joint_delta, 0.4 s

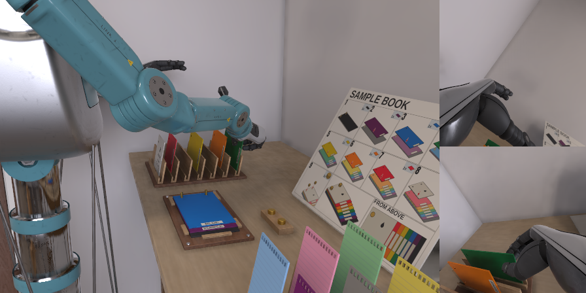R joints 38 -1 -50 56 46 -29 54, 520 127 97, -11 82 -56, 98 0 -21, 15, tips 15 32 124, 21 61 126, 4 62 126. L joints -39 32 17 120 -14 25 122, 347 293 286, 54 -84 -6, -80 -49 -34, 96, tips 15 12 123, 21 -106 124, 4 -106 125. Torso joints 462. Base. Camera 151 -943 384, 27 93 -25, 96 -28 -1

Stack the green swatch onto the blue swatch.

R500500500501500499500489t500505500i500494500m500494500 B500500500
